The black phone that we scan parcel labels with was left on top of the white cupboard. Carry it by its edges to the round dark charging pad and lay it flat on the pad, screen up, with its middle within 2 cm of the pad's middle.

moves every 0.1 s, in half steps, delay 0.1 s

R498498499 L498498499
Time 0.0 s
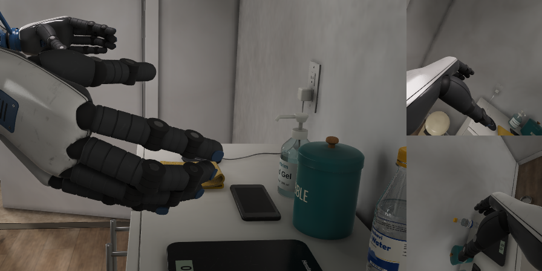C516 R492531375583515554546536419136t521485675i530648677m506649678r482650673l460647646e345576326 L425535565586524455449531420136t521515675i530352677m506351678r482350673l460353646e255564544

hold
Ri501500500m501500500r500485502l500497502
Ri503500500m502500500r501441491l502469509
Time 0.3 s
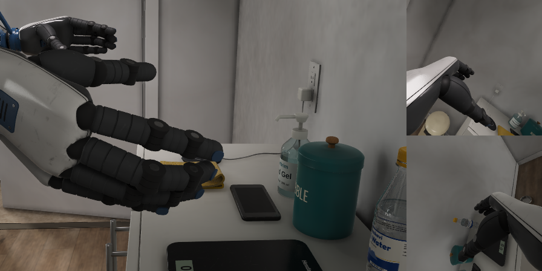C516 R492531375583515554546536419136t521485675i530648677m506649678r482649673l460647646e345576326 L425535564586525455449531420136t521515675i530352677m506351678r482350673l460353646e255564544

Ri503500500m503500500r502416458l509424494
Rr503430425l510414454
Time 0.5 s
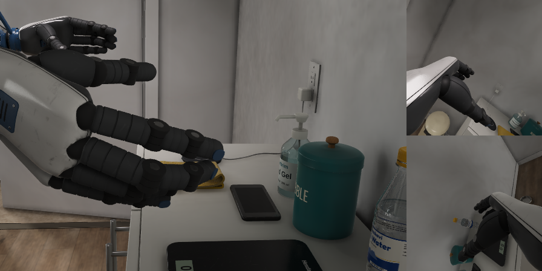C516 R492531375583515554546536419136t521485675i532648677m507649678r483607670l462626654e345576326 L425535564586525455449531420136t521515675i530352677m506351678r482350673l460353646e255564544

Rr501468434l506446436
Rr501495466l501486452
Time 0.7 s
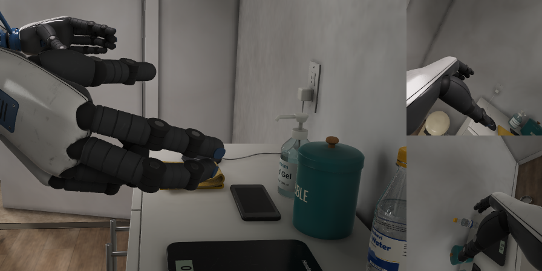C516 R492531375583515554546536419136t521484675i533648677m509649678r485557614l469557621e345576326 L425535564586525455449531420136t521515675i530352677m506351678r482350673l460353646e255564544

Ri501500500l500501479
Ri501498501r501501497l501502491
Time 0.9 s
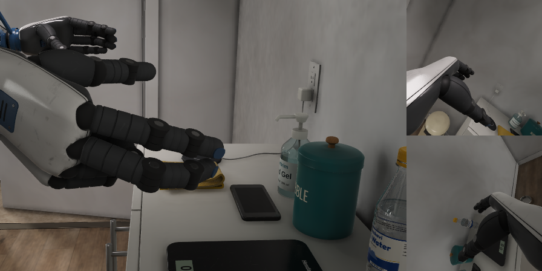C516 R492531375583515554546536419136t521484675i533648677m509649678r485557596l469555591e345576326 L425535564586525455449531420136t521515675i530352677m506351678r482350673l460353646e255564544

R490500512496496501500t500504501i500493501m500496500l501501495
R477502526486488504500t500507502i500490501m500493500
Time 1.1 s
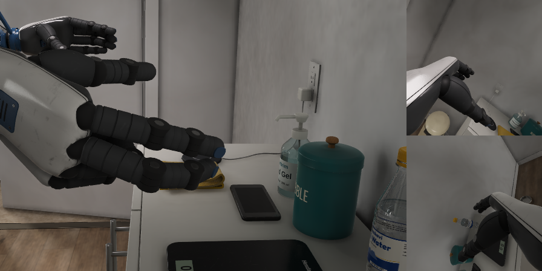C516 R492531375583515554546536419136t521484675i534648677m509649678r485557595l469555587e345576326 L425535564586525455449531420136t521515675i530352677m506351678r482350673l460353646e255564544

R466506548475480507500t500509501i500489500m500490500e501470454
R463512566468474509500t500510501i500491500m500490500e516462446
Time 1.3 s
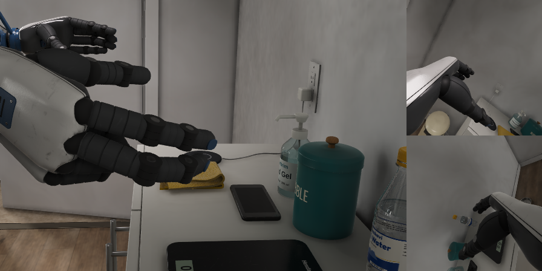C516 R489532379580520557550532419131t521489677i534639678m509644678r486557593l469556585e345575324 L425535564586525455449531420136t521515675i530352677m506351678r482350673l460353646e255564544

R470520585464470510500t500511500i500490500m500489500e537462449
R481526595461466511500t500510500i500490500m500489500e562462456
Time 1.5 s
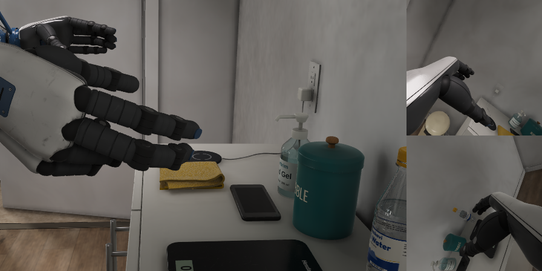C516 R486533384576527560554525420121t522495677i534634678m509639678r486557593l469556585e346571319 L425534564586525455449531420136t521515675i530352677m506351678r482350673l460353646e255564544

R495530597459464512500t500509500i500496500m500489500e585464470
R508534597458464514500t500502500i500497500m500495500e601468485
